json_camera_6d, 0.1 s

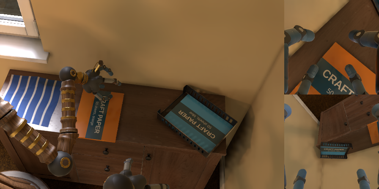R -26 338 1214, 13 30 94, -16 -93 32, 195, tips 0 -110 179, 109 0 179, 0 109 179, -109 0 179. L -171 -51 1884, 64 14 76, 77 -10 -63, 100, tips 0 59 179, 59 0 179, 0 -60 179, -59 0 179. Camera 1632, 5 -57 -82
{"right": {"position": [-0.026, 0.338, 1.214], "rotation": [-0.978, 0.192, 0.079, -0.158, -0.935, 0.318], "gripper": 0.195, "thumb": [0.000, -0.110, 0.179], "index": [0.109, 0.000, 0.179], "middle": [0.000, 0.109, 0.179], "ring": [-0.109, 0.000, 0.179]}, "left": {"position": [-0.171, -0.051, 1.884], "rotation": [0.011, -0.984, 0.177, 0.772, -0.104, -0.627], "gripper": 0.100, "thumb": [0.000, 0.059, 0.179], "index": [0.059, 0.000, 0.179], "middle": [0.000, -0.060, 0.179], "ring": [-0.059, 0.000, 0.179]}}

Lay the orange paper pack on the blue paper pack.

{"right": {"position": [-0.026, 0.338, 1.214], "rotation": [-0.978, 0.192, 0.078, -0.158, -0.935, 0.318], "gripper": 0.195, "thumb": [0.000, -0.110, 0.179], "index": [0.109, 0.000, 0.179], "middle": [0.000, 0.109, 0.179], "ring": [-0.109, 0.000, 0.179]}, "left": {"position": [-0.173, -0.051, 1.904], "rotation": [0.114, -0.977, 0.179, 0.734, -0.039, -0.678], "gripper": 0.100, "thumb": [0.000, 0.060, 0.179], "index": [0.059, 0.000, 0.179], "middle": [0.000, -0.060, 0.179], "ring": [-0.060, 0.000, 0.179]}}
